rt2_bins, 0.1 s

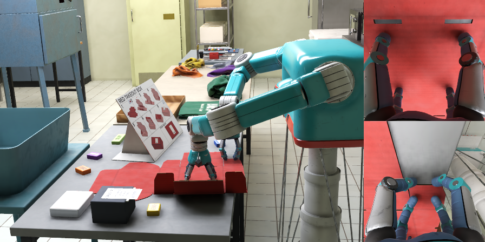R 323 -218 15, 0 17 -98, -72 68 12, 39, tips 0 -25 122, 25 0 122, 0 27 123, -26 0 123. L 433 32 12, 0 0 -100, 69 72 0, 126, tips 0 74 123, 74 0 123, 0 -73 123, -73 0 123. Base. Camera 333 1661 714, 9 -96 -28, -100 -8 -4

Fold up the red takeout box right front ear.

0 128 130 128 128 128 128 172 128 128 128 128 128 128 128 128 128 128 128 128 128 128 127 128 128 128 1 128 128 128 128 128 128 128 128 128 128 128 128 128 128 128
